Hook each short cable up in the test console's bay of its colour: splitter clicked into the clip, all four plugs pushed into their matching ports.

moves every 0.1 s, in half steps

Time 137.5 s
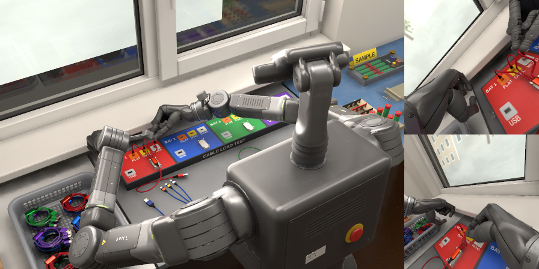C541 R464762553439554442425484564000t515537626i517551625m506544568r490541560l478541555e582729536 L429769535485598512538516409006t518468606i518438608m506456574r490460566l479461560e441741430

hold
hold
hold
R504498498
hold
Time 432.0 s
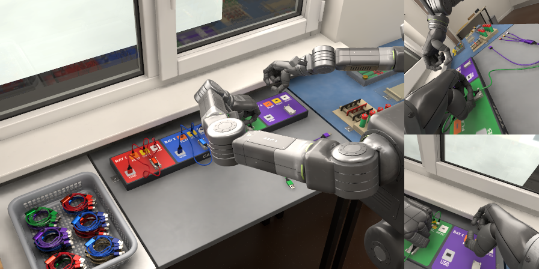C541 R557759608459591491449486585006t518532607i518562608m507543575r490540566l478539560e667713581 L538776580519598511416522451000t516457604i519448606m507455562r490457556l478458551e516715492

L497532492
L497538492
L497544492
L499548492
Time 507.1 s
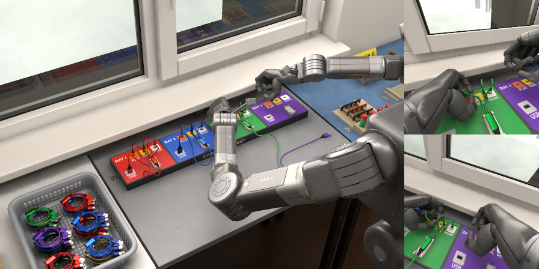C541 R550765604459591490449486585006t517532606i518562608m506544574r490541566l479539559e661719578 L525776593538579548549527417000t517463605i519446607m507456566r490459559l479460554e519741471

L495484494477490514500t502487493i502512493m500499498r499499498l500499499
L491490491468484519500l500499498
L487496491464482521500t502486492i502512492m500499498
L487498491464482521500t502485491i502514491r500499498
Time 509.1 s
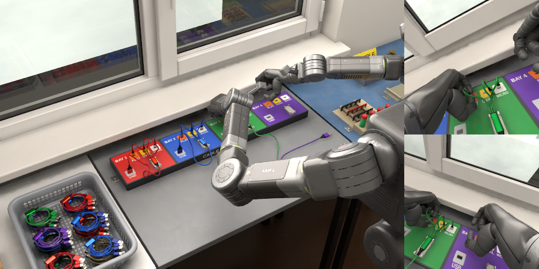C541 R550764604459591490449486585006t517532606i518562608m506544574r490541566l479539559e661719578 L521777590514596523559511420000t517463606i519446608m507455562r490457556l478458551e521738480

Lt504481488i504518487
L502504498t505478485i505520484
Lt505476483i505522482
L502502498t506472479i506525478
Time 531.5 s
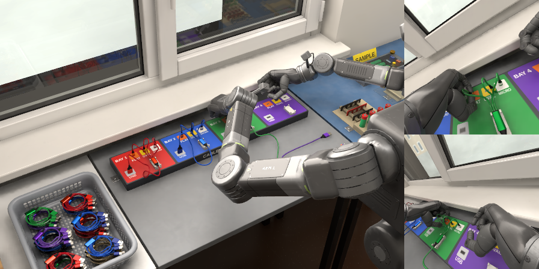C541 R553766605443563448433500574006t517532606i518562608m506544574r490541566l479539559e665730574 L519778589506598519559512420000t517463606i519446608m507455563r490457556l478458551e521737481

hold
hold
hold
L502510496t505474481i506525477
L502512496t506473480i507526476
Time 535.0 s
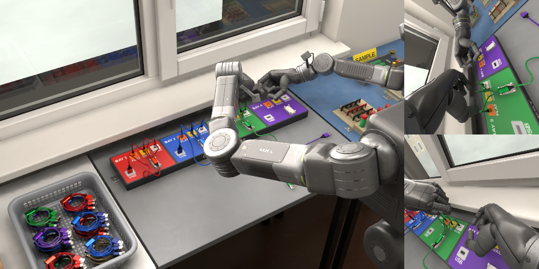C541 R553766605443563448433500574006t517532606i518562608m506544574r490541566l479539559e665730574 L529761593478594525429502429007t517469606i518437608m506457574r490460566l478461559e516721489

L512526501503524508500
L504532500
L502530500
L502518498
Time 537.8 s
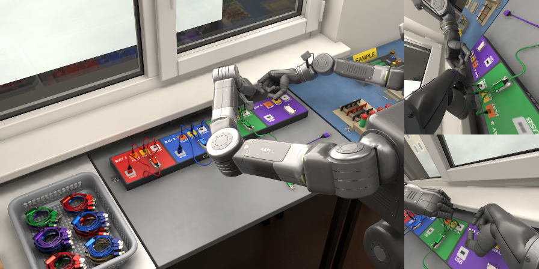C541 R553766605443563448433500574006t517532606i518562608m506544574r490541566l479539559e665730574 L529766594478593528422500437000t516459608i519449609m506456572r490459564l479460558e517722490

Lm500500497r500500497l500500498
hold
Lm500500498l500499499
Lr500499499
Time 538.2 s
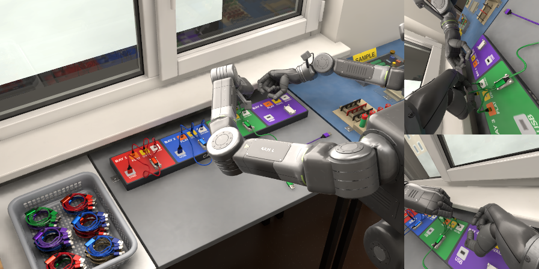C541 R553766605443563448433500574006t517532606i518562608m506544574r490541566l479539559e665730574 L528766594478593528422501437000t516459608i519449609m507456569r490460562l479460556e517722491

Lm500500499
L500498496500492500500
L499498494500482500500
L499498492500476500500
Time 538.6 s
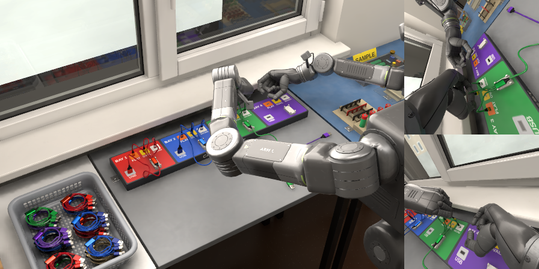C541 R553766605443563448433500574006t517532606i518562608m506544574r490541566l479539559e665730574 L528766594477593527424500434000t516459608i519449609m507456568r490459561l479460555e517722490

L497498492502474500500
L497498492500472500500
L499498492500472500500
L499498492500474500500
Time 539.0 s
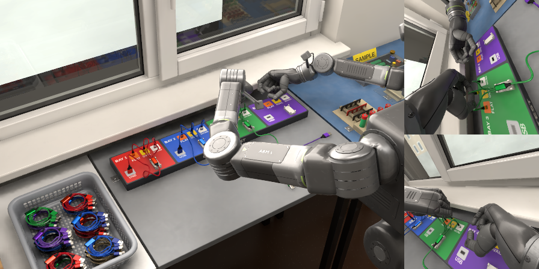C541 R553766605443563448433500574006t517532606i518562608m506544574r490541566l479539559e665730574 L527766593472593522440501420000t516459608i519449609m507456568r490459561l479460555e515722487

L497500492500474500500
L499500494500482500500
hold
hold
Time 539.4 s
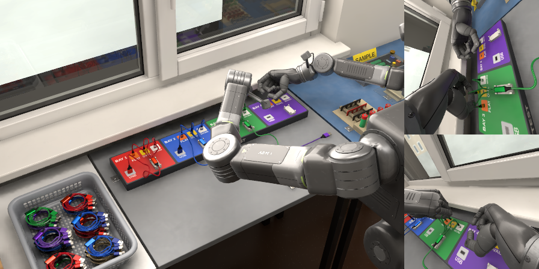C541 R553766605443563448433500574006t517532606i518562608m506544574r490541566l479539559e665730574 L527767591469593518451501413000t516459608i519449609m507456568r490459561l479460555e515723486

hold
hold
L500496498
L497498494
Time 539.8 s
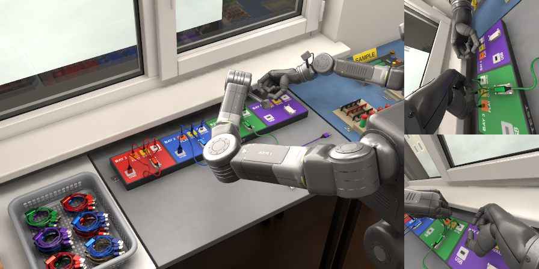C541 R553766605443563448433500574006t517532606i518562608m506544574r490541566l479539559e665730574 L527767591469593518451501413000t516459608i519449609m507456568r490459561l479460555e515723486

L495500492
L497504494
hold
L502504498
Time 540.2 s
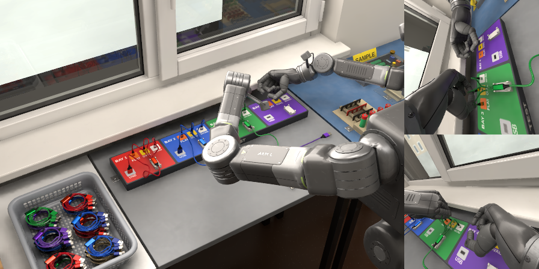C541 R553766605443563448433500574006t517532606i518562608m506544574r490541566l479539559e665730574 L526768591469593518451501413000t516459608i519449609m507456568r490459561l479460555e515723485

L502504500i501504497
L502504500
L502502498
L502502498
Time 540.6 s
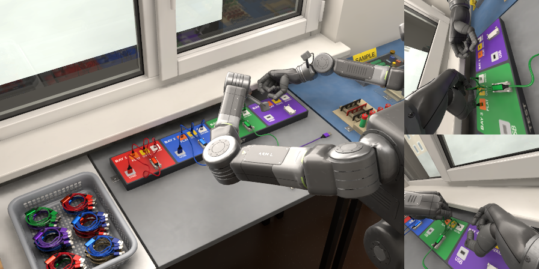C541 R553766605443563448433500574006t517532606i518562608m506544574r490541566l479539559e665730574 L526769591469593518451501413000t516459607i519449608m507456568r490459561l479460555e515724485

hold
hold
hold
hold
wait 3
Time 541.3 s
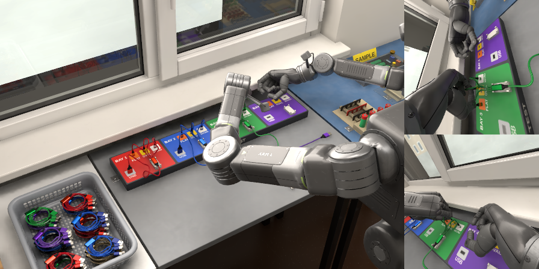C541 R553766605443563448433500574006t517532606i518562608m506544574r490541566l479539559e665730574 L526769591469593518451501413000t516459607i519449608m507456568r490459561l479460555e515724485

hold
hold
hold
hold
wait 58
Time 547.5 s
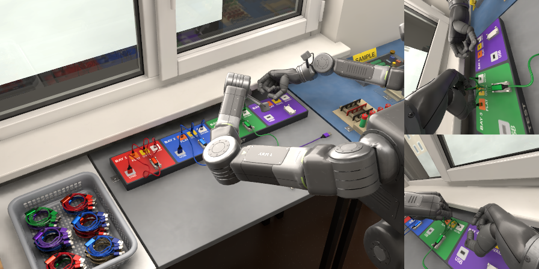C541 R553766605443563448433500574006t517532606i518562608m506544574r490541566l479539559e665730574 L526769591469593518451501413000t516459607i519449608m507456568r490459561l479460555e515724485

L502498500t502497498i501503498
L504498504t502502499i500497499m500500502r500500501l500501501
L505498506t501509500i498489499m500500505r500501503l500501503
L504500504t501512500i498486499m500500506r500502503l500502503
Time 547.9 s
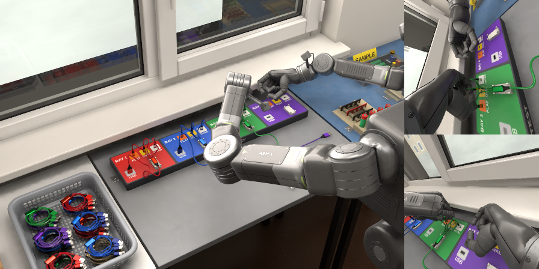C541 R553766605443563448433500574006t517532606i518562608m506544574r490541566l479539559e665730574 L527769592469593518451501413000t517464607i519442608m507457571r490460563l479461557e516724486

L504500504t500511501i498489500r500501503
L504500504t500506500m499500503l500500502
L504498502t500502499
L502496500r500499501
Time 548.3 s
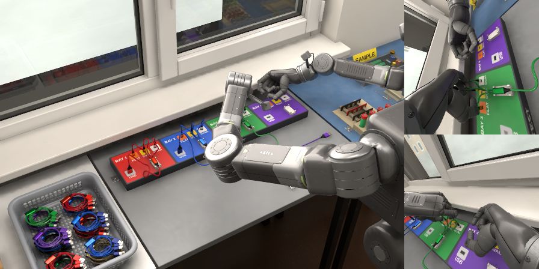C541 R553766605443563448433500574006t517532606i518562608m506544574r490541566l479539559e665730574 L527769593469593518451501413011t517472607i517434608m506457575r490460565l478461559e516724487

L502486498
L502476498
L500470498
L500470498m500500499
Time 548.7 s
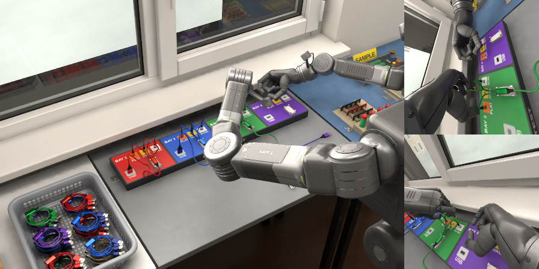C541 R553766605443563448433500574006t517532606i518562608m506544574r490541566l479539559e665730574 L527765593469593518451501413011t517472606i517434608m506457575r491459566l478461560e516723487

L500470498
L502472498
L502480498
hold
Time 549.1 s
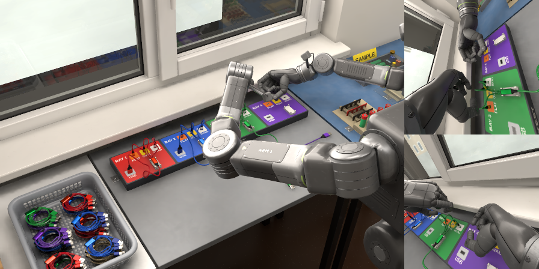C541 R553766605443563448433500574006t517532606i518562608m506544574r490541566l479539559e665730574 L527761592469593518451501413011t517472606i517434608m506457574r491459566l478461560e515721488

L500498498
hold
hold
L487494495499494486500t500497500i500502500
L471492491495488470500t500497499i500502499m500500499e493494493
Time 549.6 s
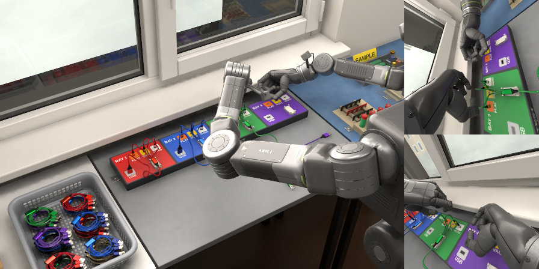C541 R553766605443563448433500574006t517532606i518562608m506544574r490541566l479539559e665730574 L526760592475595517453503412010t517470606i517435608m506457574r491459566l478461560e515721487

L455492486494482454500t500498500i500502500m501500500e493496491
R500496498502500498500 L448492485495480444500e497502492
R491488493511502489500 L449496487498478440500t500497499i500504499m500500499r500500498l501500498e502510496
R483476490522504480500 L451496493502478440500t500499500i500501500m499500500r499500500l501500500
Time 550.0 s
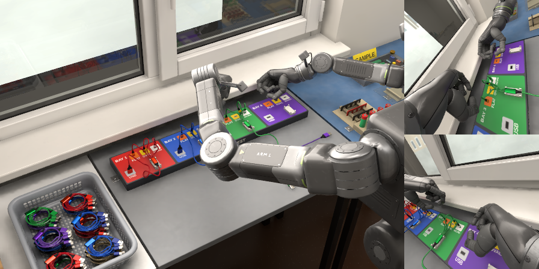C541 R552765604446568451433500575006t517532606i518562608m506544574r490541566l479539559e665728575 L517760590511599513470516406006t517468606i518438607m506457573r490459565l479461559e514721485

R474466484533504469500 L456500498504478439500t500499499i500503499
R468466481542506460500 L460502500506478439500t500501501i500500501r500500501l500500501
R460470478546508456500 L464506503510478439500t500499500i500502500
R458482480546510456500 L466508503511478443500t501496499i501504499m500499498r500500498l500500498
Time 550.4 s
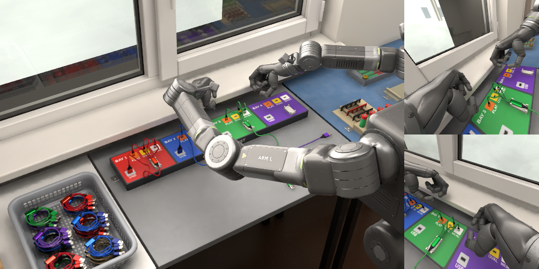C541 R545761602467591477436496577006t517532606i518562608m506544574r490541566l479539559e657714579 L510760591550584522495528404005t517467606i518439608m506457574r490460566l479461559e517724488

R452494478548508455500 L470506505509482451500t500500501i500501500m500499501r500500501l500500501
R450504479548508453500 L478502502506486461500t500501501i500499501r500500501l500500501
R450510477546508454500 L490500501504492480500i499498501l500500501
R454512476544508456500 L500500498501496494500
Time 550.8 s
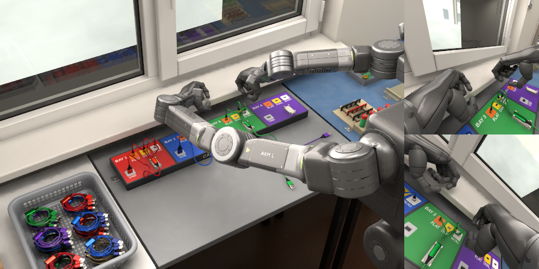C541 R536762599498600510439491579006t517532606i518562608m506544574r490541566l479539559e634707572 L506761592566569530510532406005t518468607i518438608m506456574r490460566l479461560e521722495

R466524481533508469500
R483536488522506480500
R498544496513502491500
R504538500508496497500
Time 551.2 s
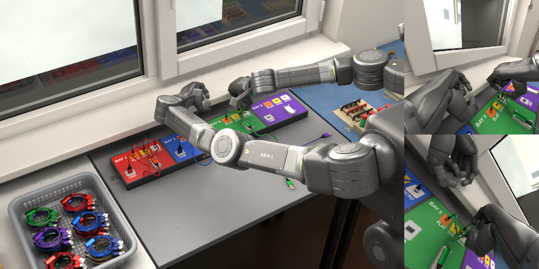C541 R532770598512596524440487579006t517532606i518562608m506544574r490541566l479539559e620708561 L506761592565569531511532406006t518468607i518438608m506456574r490460566l479461560e521723494

R506534501506494501500e503532494
R504528500506496503500e505534493
R500524496505500506500e501532490
R495516494501502508500e499524488
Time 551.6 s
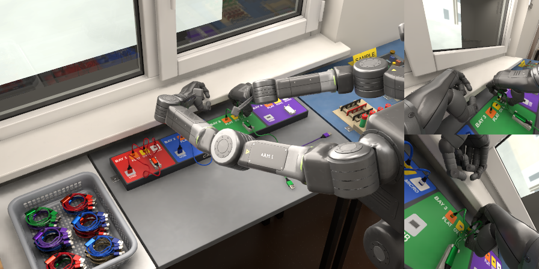C541 R532775598509596528439483577006t517533606i518562608m506544574r490541566l479539559e621714560 L506761592565569530510532406006t518468607i518438608m506456574r490460566l479461560e521723494

R497508494
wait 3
Rt501499501
hold
hold
L506494497
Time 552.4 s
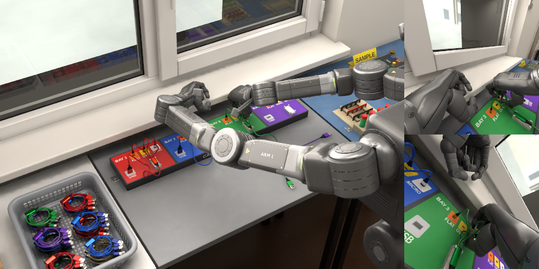C541 R532776597508596527439483578006t518532606i518562608m506544574r490541566l479539559e621716560 L506761592565569530510532406006t518468607i518438608m506456574r490460566l479461560e521723494

hold
hold
hold
Rt500505500i501495500
R504498498
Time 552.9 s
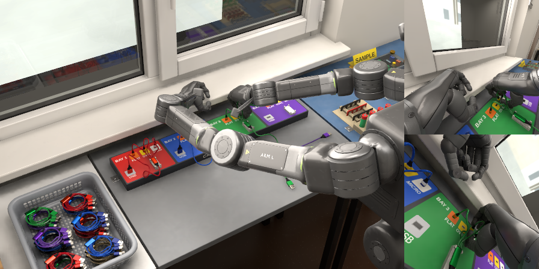C541 R532776597508596527439483578005t518533607i518561608m506544574r490541566l479539559e621716560 L506761592565569530510532406006t518468607i518438608m506456574r490460566l479461560e521723494

R506496495i501495500
Ri500495500
R506496497i499500500
Rt500497499i500499499
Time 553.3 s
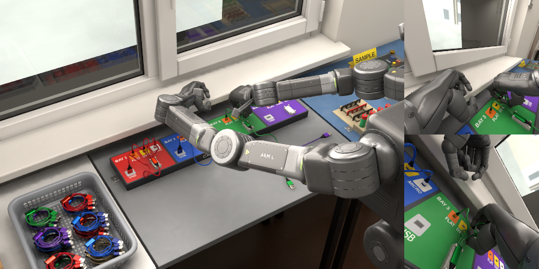C541 R532776597507596527439483578000t517537607i518556608m506544574r490541566l479539559e622716560 L506761592565569530510532406006t518468607i518438608m506456574r490460566l479461560e521723494

Rt501501498i501496498m500500499r500500499l500500499
Rt500504497i501493497m500500497r500500497l500500497
Rt501505498i501493497
Rt501505498m500500497r500500497
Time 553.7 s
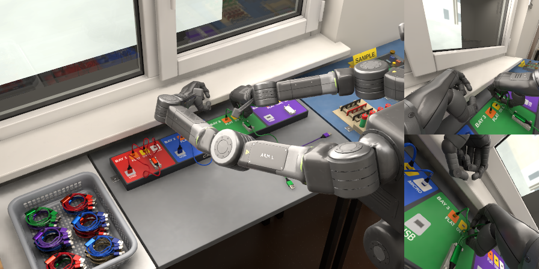C541 R532776597508596527439483578000t517537606i519554607m506544572r490541563l479539557e622716560 L506761592565569530510532406006t518468607i518438608m506456574r490460566l479461560e521723494

Rm500500497r500500497l501501498
Rm500500497l501501498
Rt501506497i501495497m500500497r500500497l501501498
Rm500500497l500500498
Rm500500497r500501497l500500498
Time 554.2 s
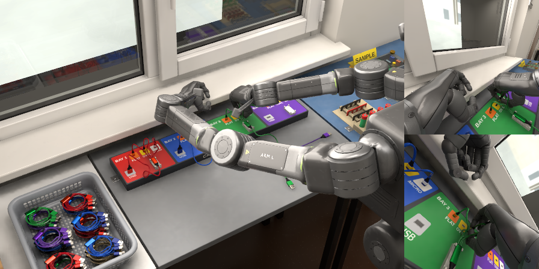C541 R532776597508596527439483578000t518537606i519554607m507544568r490541560l479541554e622716560 L506761592565569530510532406006t518468607i518438608m506456574r490460566l479461560e521723494

hold
Rm500500497r500501498l500501498
hold
hold
Rm500501498r499501499l500501499
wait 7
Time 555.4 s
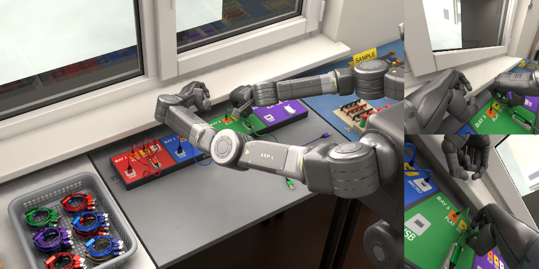C541 R532776597508596527439483578000t518537606i519554607m507545562r490542556l478542551e622716560 L506761592565569530510532406006t518468607i518438608m506456574r490460566l479461560e521723494

hold
hold
hold
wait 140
R500488500489508511500t501507497i502493497m500500501r500501500
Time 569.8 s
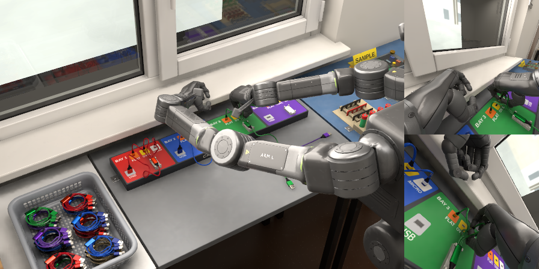C541 R532776597508596527439483578000t518537606i519554607m507545562r490542556l478542551e622716560 L506761592565569530510532406006t518468607i518438608m506456574r490460566l479461560e521723494

R496478500480514522500t501512494i502489494l500499501
R492482499475518528500t502515492i503486492l500499500
R489492493475518528500t502515491i502486490
R489502489480514524500t502516491i502485490
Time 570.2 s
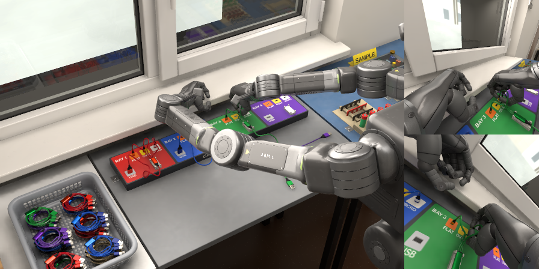C541 R530774596495599514450486585000t517537606i519553608m507545563r490543556l478541551e624717562 L506761592565569530510532406006t518468607i518438608m506456574r490460566l479461560e521723494

R493506491488510517500r500500499
Rl501501500
R502500498
hold
hold
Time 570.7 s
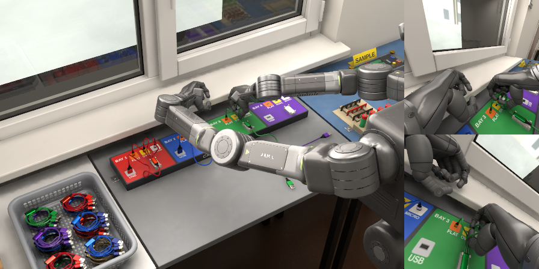C541 R528775595485599507457488589000t517537606i519553608m507545563r490543556l478542551e625719562 L506761592565569530510532406006t518468607i518438608m506456574r490460566l479461560e521723494

hold
hold
R502500498
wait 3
R504498498496500504500
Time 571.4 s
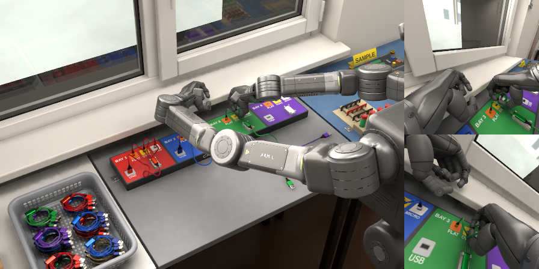C541 R528775594485599506457488589000t517538606i519553608m507545563r490543556l478542551e625719562 L506761592565569530510532406006t518468607i518438608m506456574r490460566l479461560e521723494

R504498498495500509500
R504500498493500513500
R502500498495500513500
R502500500497500508500
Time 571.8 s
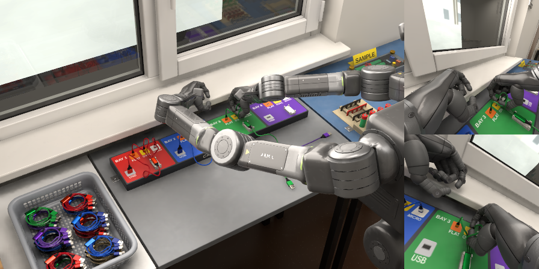C541 R528775594478597502458488590000t517538606i519553609m507545563r490543556l478542551e628721563 L506761592565569530510532406006t518468607i518438608m506456574r490460566l479461560e521723494

R502502498
R502502498
hold
hold
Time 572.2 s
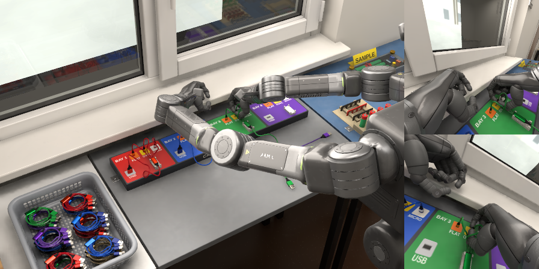C541 R528776594477597502458488590000t517538606i519553609m507545563r490543556l478542551e628722563 L506761592565569530510532406006t518468607i518438608m506456574r490460566l479461560e521723494

R502500500
R502500502
hold
hold
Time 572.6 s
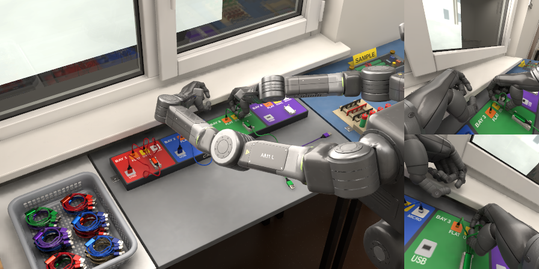C541 R528776594477597502457488590000t517538606i519554609m507545563r490543556l478542551e628721563 L506761592565569530510532406006t518468607i518438608m506456574r490460566l479461560e521723494

R502502500
R502504500
hold
R504504502
hold
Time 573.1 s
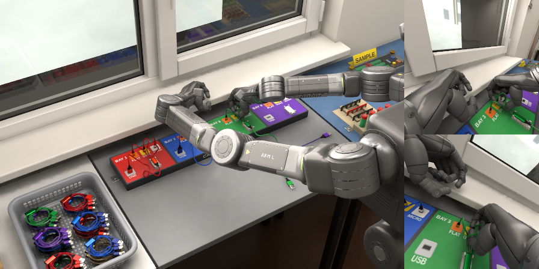C541 R528776594477597502457488590000t517538606i519554609m507545563r490543556l478542551e628722563 L506761591565569530510532406006t518468607i518438608m506456574r490460566l479461560e521723494

hold
R504504500t503518488i503482486
R504506500t504522485i504479483
hold
